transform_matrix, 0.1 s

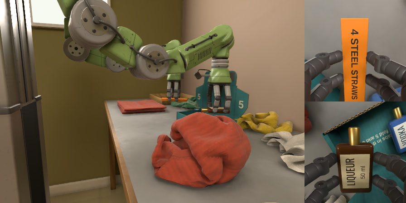R 581 -104 111, 0 -1 -100, 35 94 -1, 46, tips 19 -31 146, 18 31 146, -18 31 147, -18 -31 146. L 543 204 111, 1 0 -100, 58 82 1, 28, tips 18 21 146, 18 -24 146, -18 -23 146, -18 22 146. Base. Camera 148 -660 241, 30 94 -16, 95 -30 0
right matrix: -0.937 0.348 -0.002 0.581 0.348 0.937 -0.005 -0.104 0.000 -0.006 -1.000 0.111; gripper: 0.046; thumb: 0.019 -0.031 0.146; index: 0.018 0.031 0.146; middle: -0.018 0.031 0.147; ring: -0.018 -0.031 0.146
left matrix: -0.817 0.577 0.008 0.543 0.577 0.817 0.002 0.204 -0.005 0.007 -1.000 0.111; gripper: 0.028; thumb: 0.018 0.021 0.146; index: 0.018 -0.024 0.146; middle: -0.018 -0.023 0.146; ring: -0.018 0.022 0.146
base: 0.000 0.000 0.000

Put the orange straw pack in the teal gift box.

right matrix: -0.993 0.119 -0.001 0.585 0.119 0.993 -0.007 -0.080 0.000 -0.007 -1.000 0.110; gripper: 0.031; thumb: 0.019 -0.025 0.145; index: 0.018 0.022 0.145; middle: -0.018 0.022 0.145; ring: -0.018 -0.023 0.145
left matrix: -0.695 0.719 0.002 0.541 0.719 0.695 0.007 0.193 0.004 0.007 -1.000 0.111; gripper: 0.014; thumb: 0.018 0.014 0.144; index: 0.018 -0.015 0.144; middle: -0.018 -0.014 0.144; ring: -0.018 0.014 0.144
